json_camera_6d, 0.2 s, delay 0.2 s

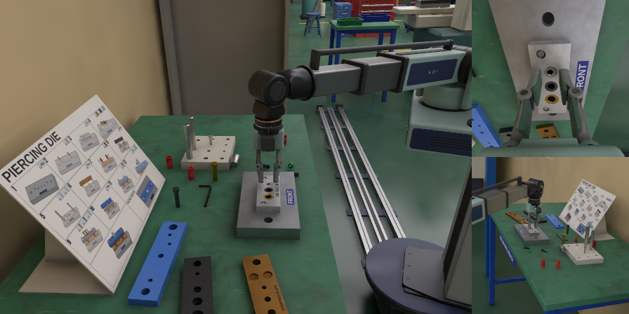R 82 47 937, 4 89 46, 100 0 -9, 25. Base. Camera 556, -4 -89 -46
{"arm": {"position": [0.082, 0.047, 0.937], "rotation": [0.083, -0.464, 0.882, 0.996, 0.001, -0.093], "gripper": 0.025}, "base": [0.000, 0.000, 0.000]}

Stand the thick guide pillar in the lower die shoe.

{"arm": {"position": [0.030, -0.021, 0.952], "rotation": [0.083, -0.464, 0.882, 0.996, 0.000, -0.094], "gripper": 0.028}, "base": [0.000, 0.000, 0.000]}
